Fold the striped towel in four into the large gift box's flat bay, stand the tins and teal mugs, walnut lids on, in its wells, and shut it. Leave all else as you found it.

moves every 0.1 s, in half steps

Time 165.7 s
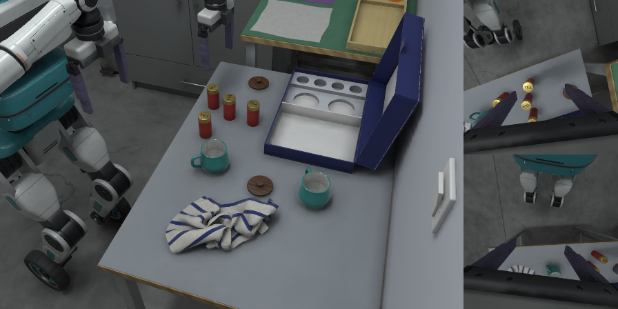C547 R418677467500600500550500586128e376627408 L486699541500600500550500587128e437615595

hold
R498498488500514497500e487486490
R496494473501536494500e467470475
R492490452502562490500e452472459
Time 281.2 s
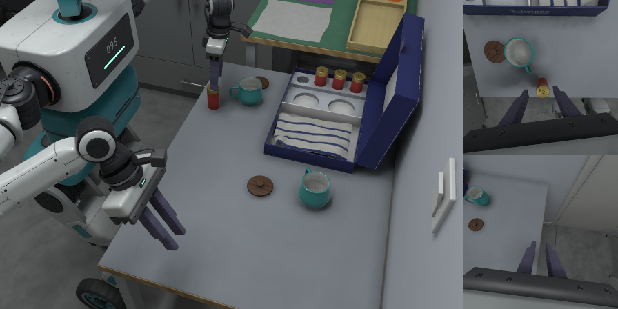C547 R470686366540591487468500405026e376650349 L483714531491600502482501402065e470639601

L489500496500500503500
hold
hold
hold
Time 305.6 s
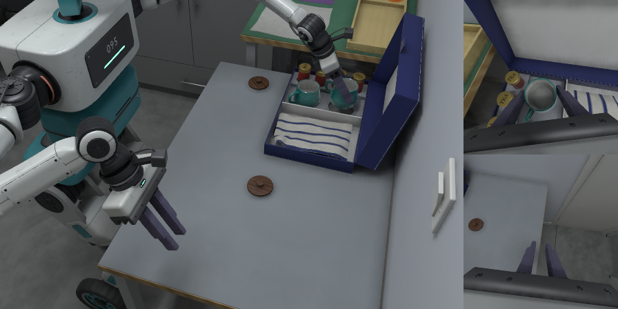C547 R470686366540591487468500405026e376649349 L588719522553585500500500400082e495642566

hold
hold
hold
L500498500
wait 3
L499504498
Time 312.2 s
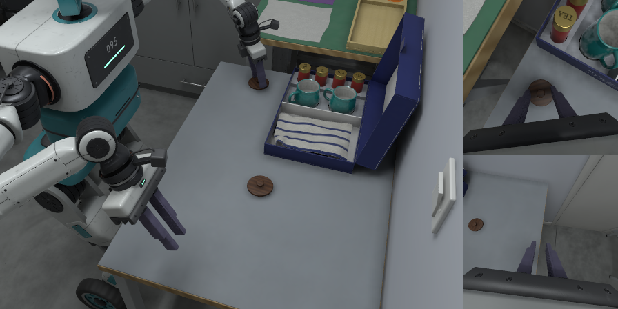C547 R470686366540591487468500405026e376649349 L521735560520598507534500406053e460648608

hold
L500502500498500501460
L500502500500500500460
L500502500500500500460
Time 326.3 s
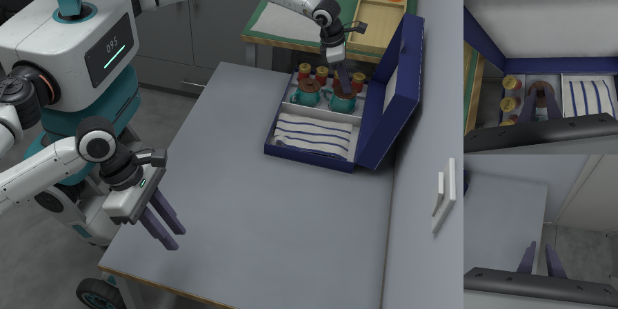C547 R470686366540591487468500405026e376649349 L588716522537593493482500402020e497645561

L500508500
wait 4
L500504500500500500512
hold
hold
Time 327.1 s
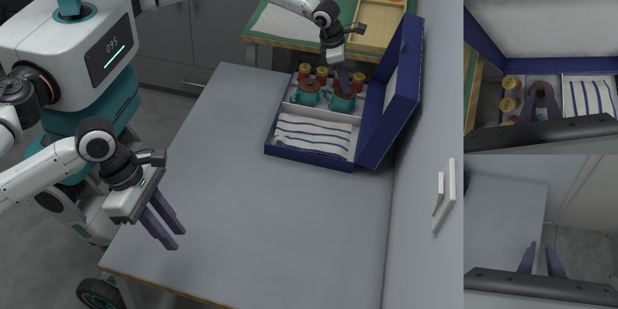C547 R470686366540591487468500405026e376649349 L588717522537593493482500402020e497645561

hold
hold
hold
L500492503
L500470503
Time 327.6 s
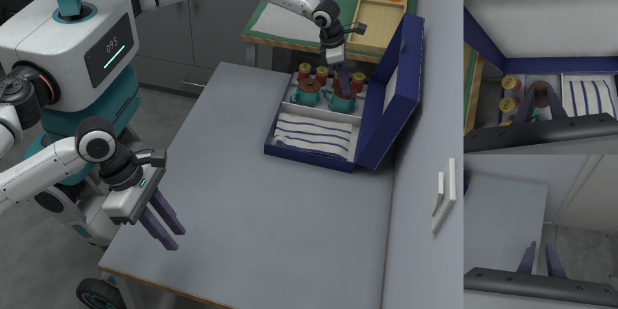C547 R470686366540591487468500405026e376649349 L587716522537593493482500402032e497645561

L500444500
L499424498
L500414500
L498412501e495456494
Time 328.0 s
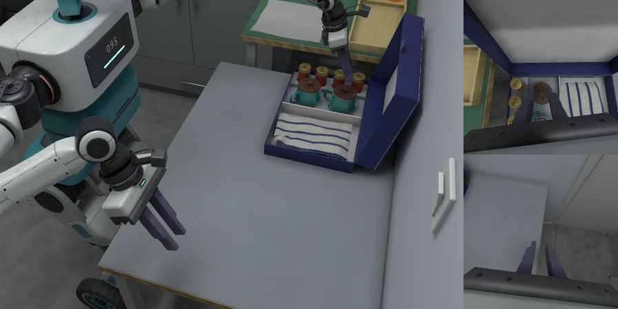C547 R470686366540591487468500405026e376649349 L587701522537593493482500402032e496638562

L497412500
L498412501
L500414500
L500414500
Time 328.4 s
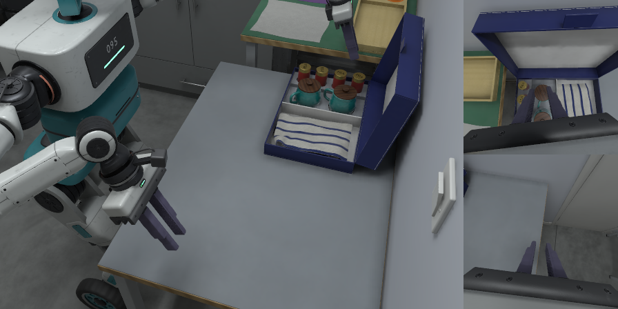C547 R470686366540591487468500405026e376649349 L587682522537593493482500402032e495630559

L498414501
L497414500
L506414488498502491500
L518414468493506475500
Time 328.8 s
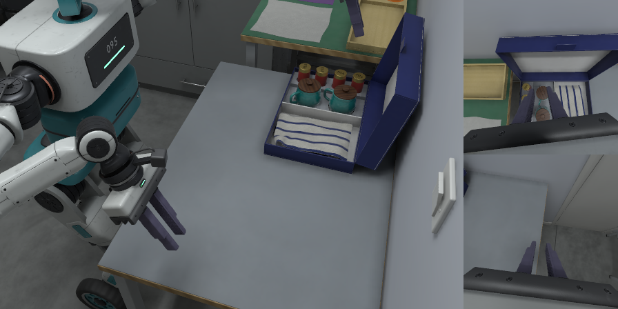C547 R470686366540591487468500405026e376649349 L587663521539592492481499402032e494622553

L531430449490510459540
L541458436487512449540
L542480428486512445540
L534488434487512452540
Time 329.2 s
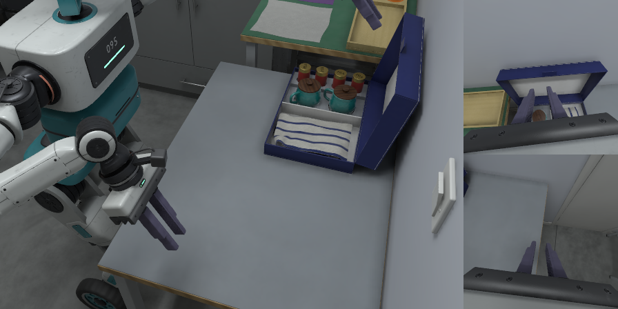C547 R470686366540591487468500405026e376649349 L595652508567571481473499404032e491622564

L524490447488512463540
L513496471494506479531e496506514
L504500492498502491500
hold
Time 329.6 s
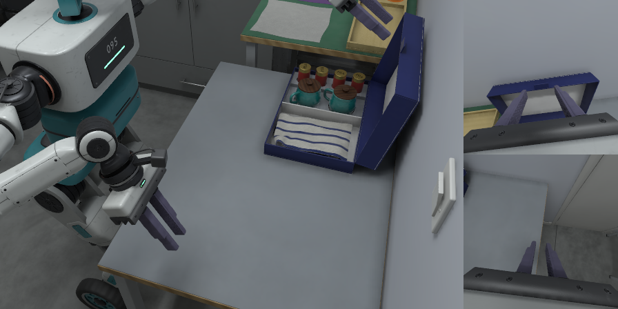C547 R470686366540591487468500405026e376649349 L598651501578557474468500405072e490624568

L500500500
hold
hold
hold
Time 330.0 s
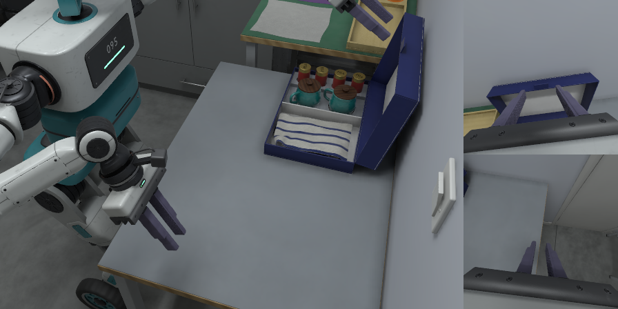C547 R470686366540591487468500405026e376649349 L598651501578557474468500405079e490624568

L512510496
L526520491
L539528484
L543532483501500502500
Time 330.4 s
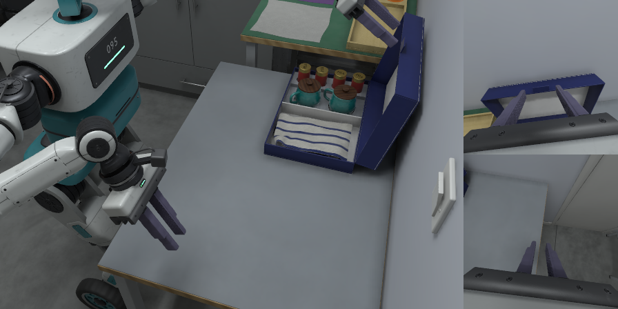C547 R470686366540591487468500405026e376649349 L604655498578557474468500405079e493626563

L538528487
L531522490500500500500
L524516491
L518514493
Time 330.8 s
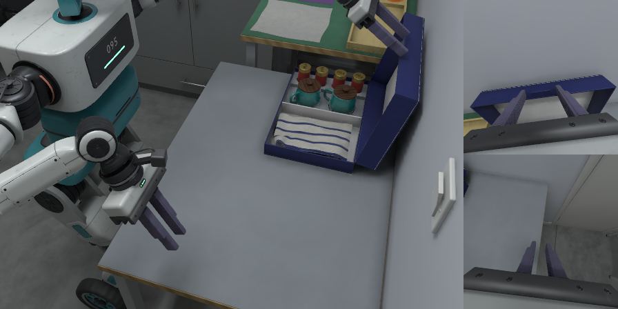C547 R470686366540591487468500405026e376649349 L611660496577558474468500405079e496630555

hold
L503502500
hold
L500500500500500500496
hold
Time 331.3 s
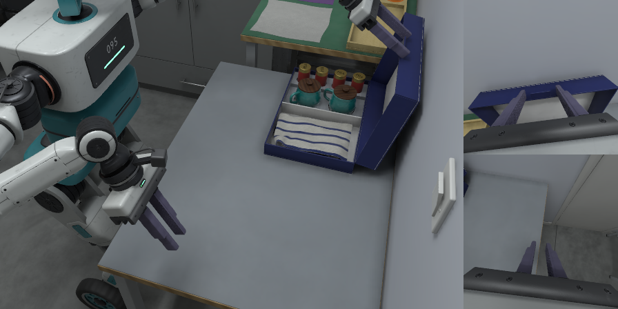C547 R470686366540591487468500405026e376649349 L612661496577558474468500405079e496631553

hold
L500500500500500500496
hold
L500500500500500500496
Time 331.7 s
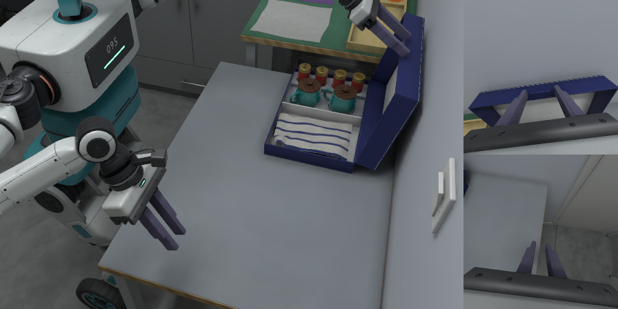C547 R470686366540591487468500405026e376649349 L612661496577558474468500405071e496631553

hold
L500500500500500500496
hold
L500500500500500500496
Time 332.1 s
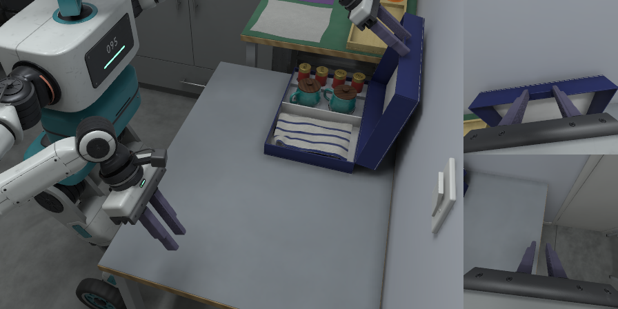C547 R470686366540591487468500405026e376649349 L612661496577558474468500405063e496631553

hold
L500500500500500500496
hold
L500500500500500500496
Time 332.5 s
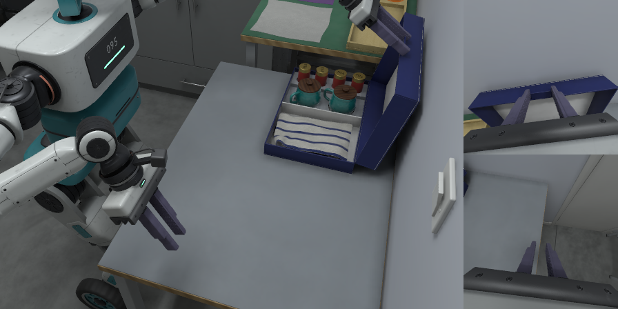C547 R470686366540591487468500405026e376649349 L612661496577558474468500405055e496631553

hold
L500500500500500500496
hold
L500500500500500500496
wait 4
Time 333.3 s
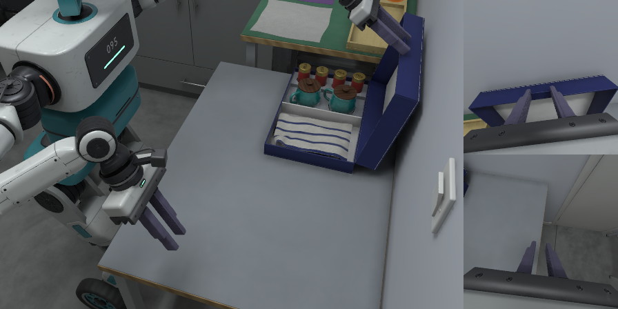C547 R470686366540591487468500405026e376649349 L612661496577558474468500405050e496631553

L479496506
L456494515500500503500
L425496525502500506500
L404500531503500510500
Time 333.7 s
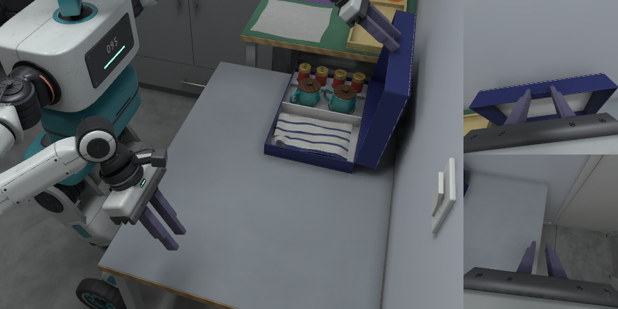C547 R470686366540591487468500405026e376649349 L603660499577559474468500405050e493628564

L394510535504500512500e460482584
L393520536504502512500e457492581
L393532536504500512500e457504577
L394542535503500513500e459510567
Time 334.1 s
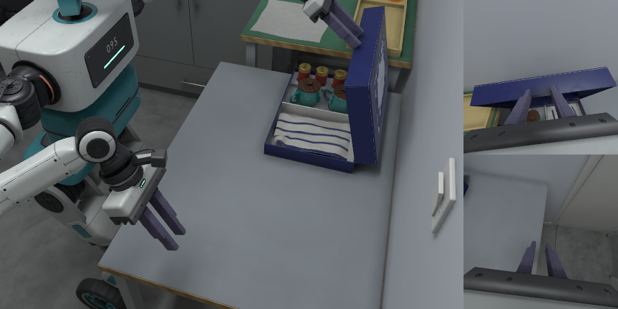C547 R470686366540591487468501405026e376649349 L580663507573564476468500405050e484627582

L398552534503500513500
L404560531504500512500
L410570529504502512500
L415578528506502513500
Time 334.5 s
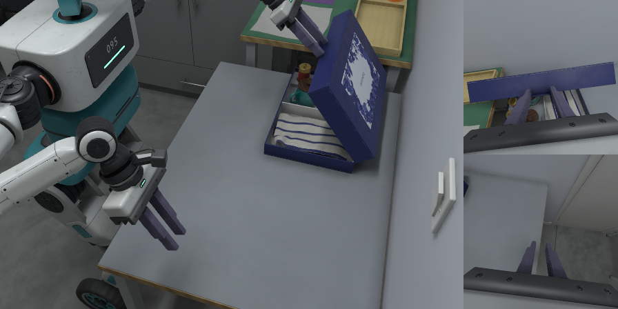C547 R470686366540591487468501405026e376649349 L559675514568569477468500405050e475632595

L423586526506500513500
L431592523504500512500e476528527
L438600519503500510500e479526522
L447602517503500510500e484526518
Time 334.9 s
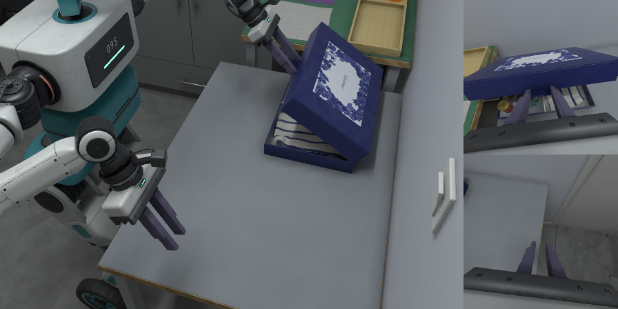C547 R470686366540591487468500405026e376649349 L543695519563575479468500405050e469639601

L457602514504500512500e497522505
L469598510503500510500
L481582505502500509500
L488566504
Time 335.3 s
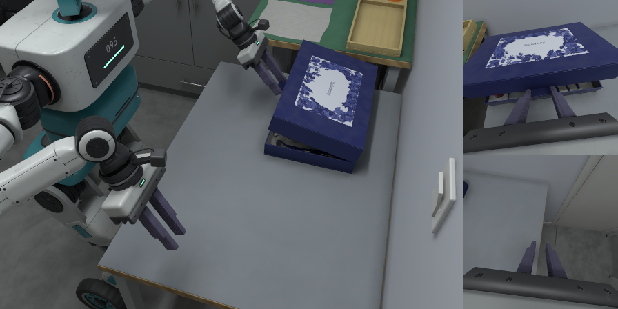C547 R470686366540591487468500405026e376649349 L535715521558579480468500405050e469644602

L494548502502500506500
L498534501
L500522500
L500516500501500502500
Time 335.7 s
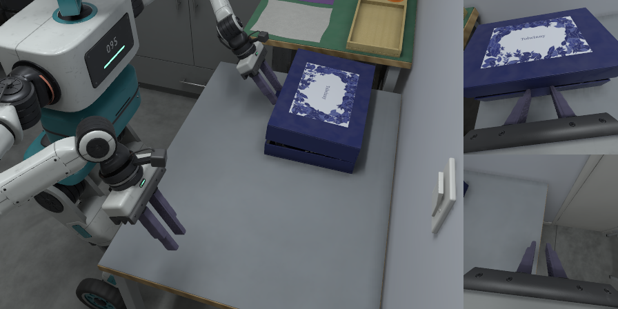C547 R470686366540591487468500405026e376649349 L534723522556580481468500405050e470646601

L500512500
L500510500501500502500
L500510500
L502510499500500503500
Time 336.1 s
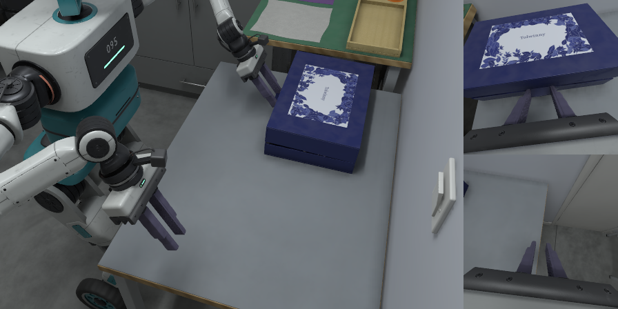C547 R470686366540591487468500405026e376649349 L534726522556581481468500405050e471646601

L502508499
L502508499
L502508499501500502500
L500506500
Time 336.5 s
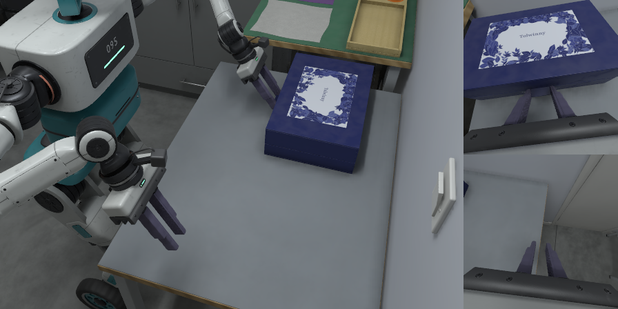C547 R470686366540591487468500405026e376649349 L534728522555581481468500405050e472646600

L500504500
hold
hold
L500500500500500500500
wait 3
L500502500501500502525
hold
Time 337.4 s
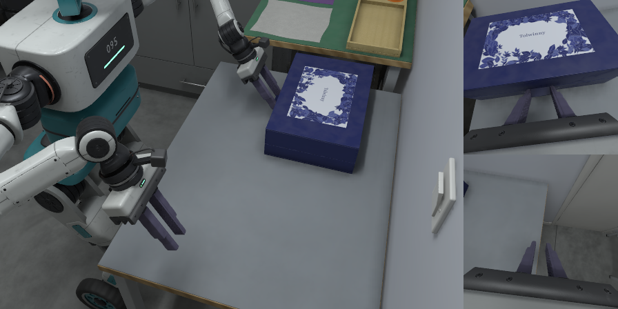C547 R470686366540591487468500405026e376649349 L534728522555582482468500405050e472646600

L494486502
L488466504
L485444510
L484434518501500504500
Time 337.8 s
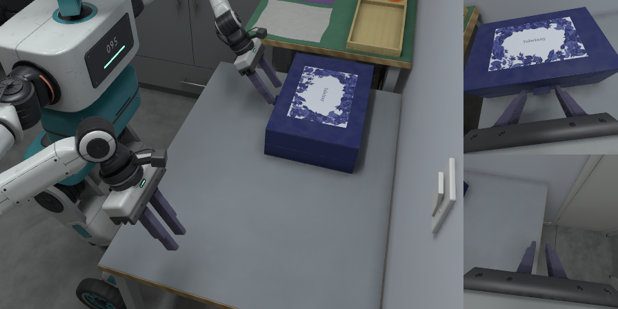C547 R470686366540591487468500405026e376649349 L531719524554582482468500405075e468645603

L491422530503500510500
L496414539507500515500
L497410544507500518500
L497414544505500516500
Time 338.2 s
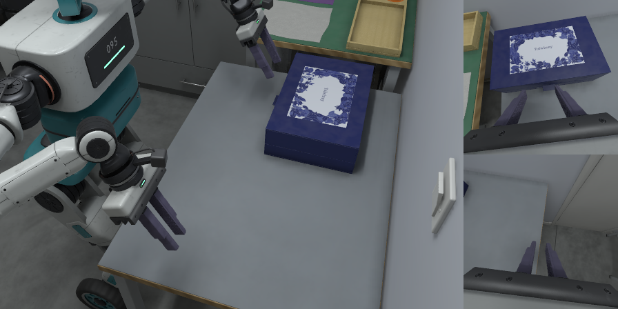C547 R470686366540591487468500405026e376649349 L530700532545588485468500405075e462643607

L498432535504500512500
L499452524503500510500
L500476510
L500494503
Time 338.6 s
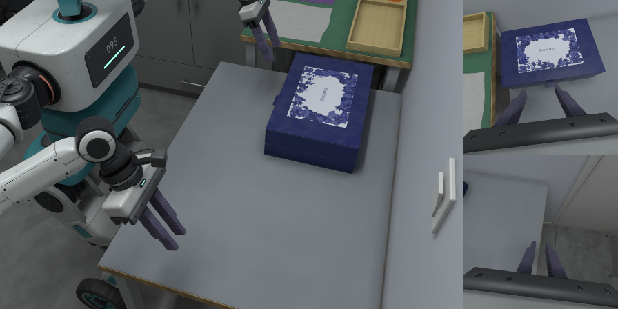C547 R470686366540591487468500405026e376649349 L529691536539591486468500405075e461642607

L501500502
hold
hold
hold
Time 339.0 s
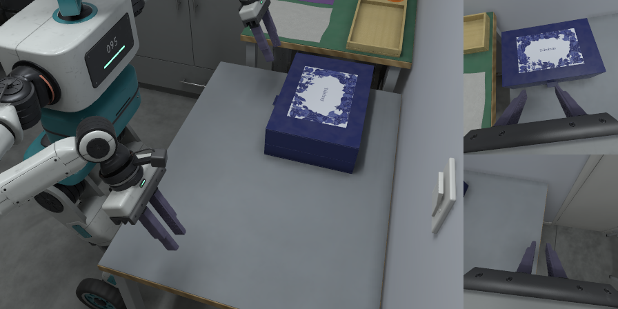C547 R470686366540591487468500405026e376649349 L530691536540591486468500405075e461642607

hold
hold
hold
hold
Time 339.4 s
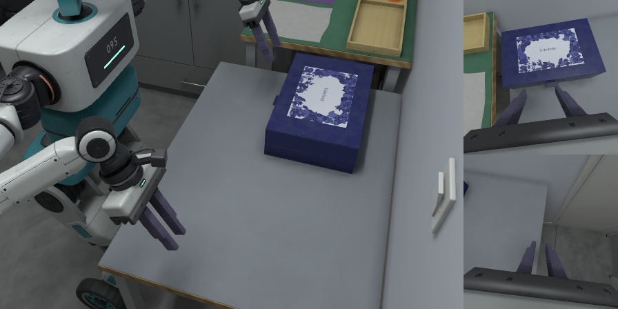C547 R470686366540591487468500405026e376649349 L530691536540591486468500405075e461642607

done
